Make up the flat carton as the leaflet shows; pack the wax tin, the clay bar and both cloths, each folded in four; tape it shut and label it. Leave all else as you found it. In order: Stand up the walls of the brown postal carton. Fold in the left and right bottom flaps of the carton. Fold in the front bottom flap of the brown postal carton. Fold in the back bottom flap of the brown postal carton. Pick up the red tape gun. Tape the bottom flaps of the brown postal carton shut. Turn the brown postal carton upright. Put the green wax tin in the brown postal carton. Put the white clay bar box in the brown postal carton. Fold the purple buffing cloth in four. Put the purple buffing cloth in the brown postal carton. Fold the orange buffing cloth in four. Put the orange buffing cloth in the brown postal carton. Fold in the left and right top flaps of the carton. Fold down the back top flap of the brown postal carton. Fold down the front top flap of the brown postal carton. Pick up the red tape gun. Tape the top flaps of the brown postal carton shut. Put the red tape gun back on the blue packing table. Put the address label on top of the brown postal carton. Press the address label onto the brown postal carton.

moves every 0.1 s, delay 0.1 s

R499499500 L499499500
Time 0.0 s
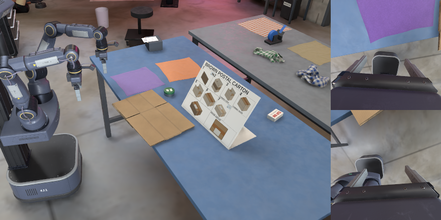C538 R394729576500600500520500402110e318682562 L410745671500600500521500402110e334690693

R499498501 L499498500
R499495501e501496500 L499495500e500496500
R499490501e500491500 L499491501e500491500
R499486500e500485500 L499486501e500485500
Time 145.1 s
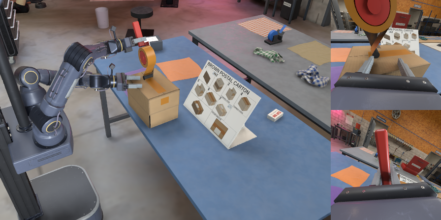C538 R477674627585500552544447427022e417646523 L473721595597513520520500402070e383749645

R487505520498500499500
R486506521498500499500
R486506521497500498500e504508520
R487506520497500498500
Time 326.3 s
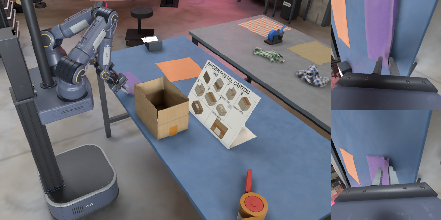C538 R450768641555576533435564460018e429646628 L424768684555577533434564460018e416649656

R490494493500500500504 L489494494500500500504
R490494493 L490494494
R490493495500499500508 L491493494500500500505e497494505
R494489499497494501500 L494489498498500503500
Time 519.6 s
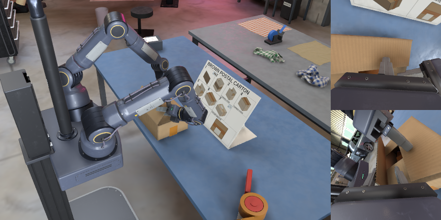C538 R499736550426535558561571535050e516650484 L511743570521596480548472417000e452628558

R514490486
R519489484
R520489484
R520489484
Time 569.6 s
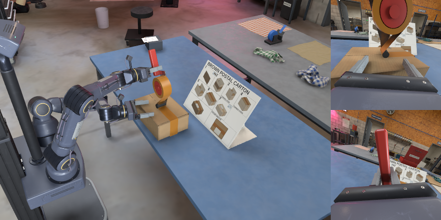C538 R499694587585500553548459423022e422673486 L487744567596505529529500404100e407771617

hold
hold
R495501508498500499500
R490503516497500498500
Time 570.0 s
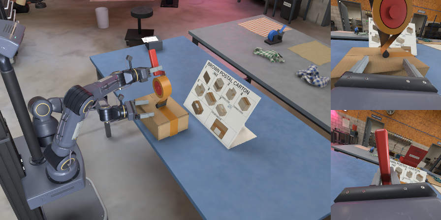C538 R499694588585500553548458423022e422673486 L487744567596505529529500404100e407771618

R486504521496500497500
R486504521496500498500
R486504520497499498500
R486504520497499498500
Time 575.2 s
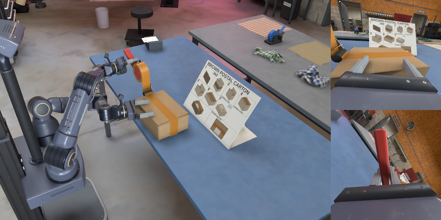C538 R465715642584499554524411460022e416688537 L487744568596505529529500404100e407771618

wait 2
R506506494
R506504495
R505503496
R504502497
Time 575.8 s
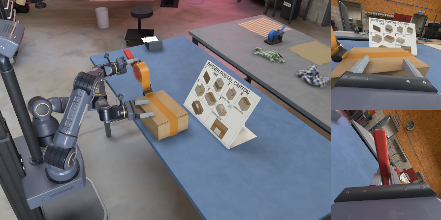C538 R465715641585499553525412460022e416688537 L487744568596505529529500404100e407771618

R503501497
R502500498
hold
R501502499
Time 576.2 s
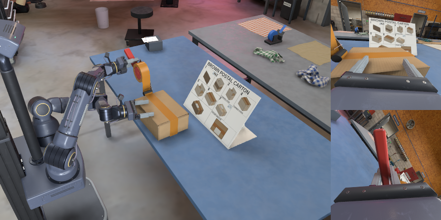C538 R465715641585500553525412459022e416688537 L487744567596505529529500404100e407771618

hold
R501503498
R499499498
R499501499
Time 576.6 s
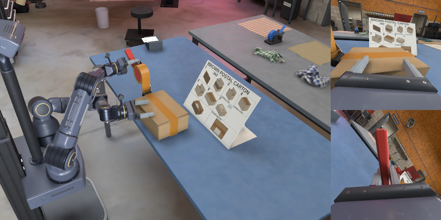C538 R466716641585500553527414457022e416689537 L487744567596505529529500404100e407771618

R500502499
R500502498
R500501498
hold
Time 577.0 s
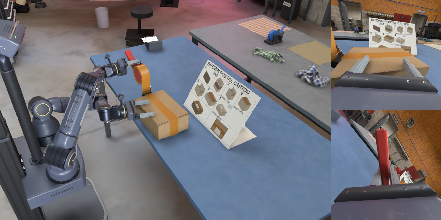C538 R466718641585500553527414457022e416689538 L487744567596505529529500404100e407771618

R500499499
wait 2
R500499498
R501499497
hold
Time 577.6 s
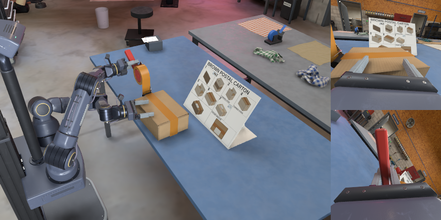C538 R466718641585500553527414457022e416689537 L487744567596505529529500404100e407771618

R502499497
R501500497
R501501497
hold
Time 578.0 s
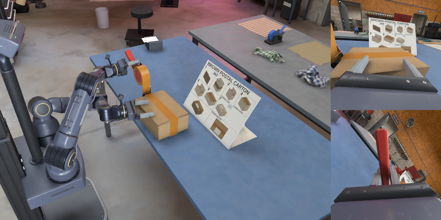C538 R466718641585500553527414456022e417688537 L487744567596505529529500404100e407771618

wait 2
R502499497
R502499496e505500498
R503500496
R502502496
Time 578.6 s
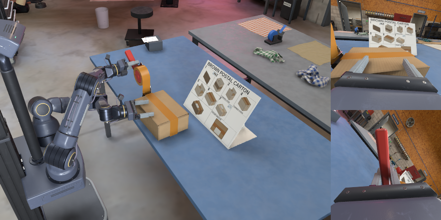C538 R466718640585500553528415456022e417688537 L487744567596505529529500404100e407771618

R502503497
R502503497
R502504497
R501505497
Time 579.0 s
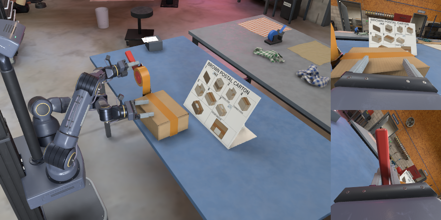C538 R466720640585500553528415456022e418689537 L487744567596505529529500404100e407771618

R502506497
R502506497
R502506496
R502506497
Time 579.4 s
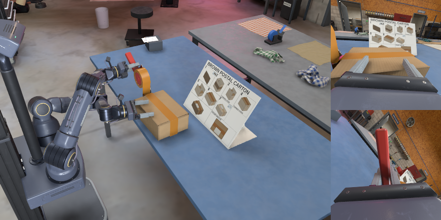C538 R466722640585500553528415456022e418690538 L487744567596505529529500404100e407771618

R502506497
R502506497
R502506497
R502506497
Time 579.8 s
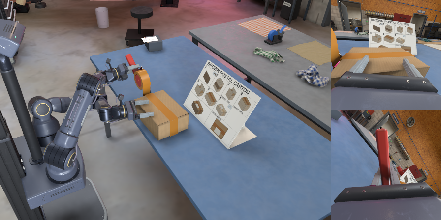C538 R466725640585500553528415456022e419691539 L487744567596505529529500404100e407771618

hold
hold
hold
R502498496498500499500
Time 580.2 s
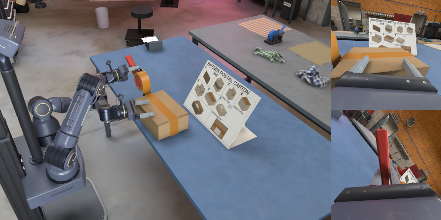C538 R466727640585500553528415456022e419691539 L487744567596505529529500404100e407771618

R503496495499500499500
R504495494500500499500
R504495494500501499500
R503496495499500499500
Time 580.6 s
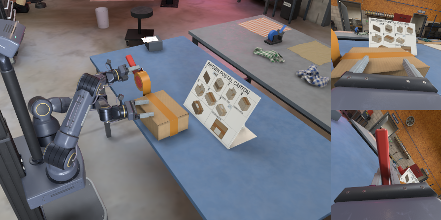C538 R467726639585500553529417453022e419691538 L487744567596505529529500404100e407771618

R503496495499500500500
R503495495499500500500
R503495494500501499500
R503495495500501499500
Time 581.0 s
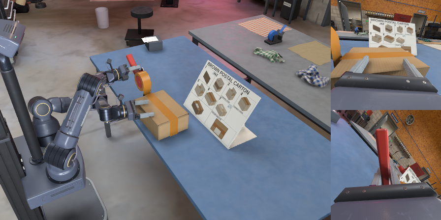C538 R467725638585500553531419451022e420690537 L487744567596505529529500404100e407771618

R503495495499500499500
R503495495499500500500
R502495495500500500500
R502495495
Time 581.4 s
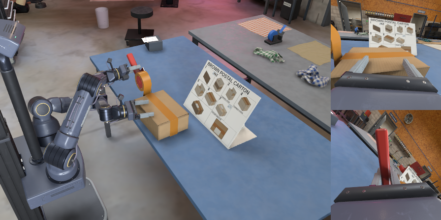C538 R468723637585500553532421448022e420689536 L487744567596505529529500404100e407771618

R502495495500500499500
R503495495500500500500
R503495495500500500500
R502495496
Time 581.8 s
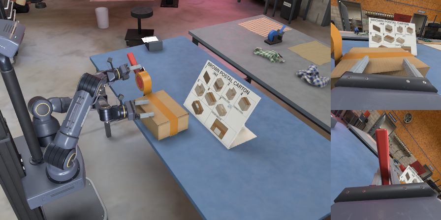C538 R469722636585500553534423446022e421688534 L487744567596505529529500404100e407771618

R502495496500501499500
R502495496500501500500
R502495495500500500500
R502495495500500500500
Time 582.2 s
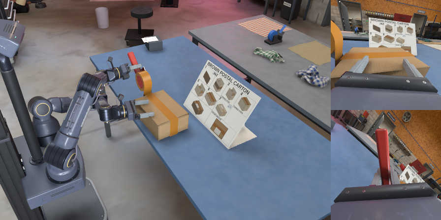C538 R470720635585500553535425444022e421687533 L487744567596505529529500404100e407771618

R502495496501500500500
R502495496501500500500
R502496496501500500500
R502496495501500500500
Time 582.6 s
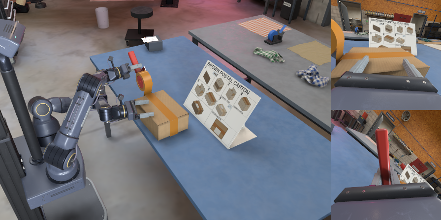C538 R470719634585500553536428441022e421687532 L487744567596505529529500404100e407771618

R502496495501500500500
R502495496500500500500
R502496496500500501500
R502495496501500501500
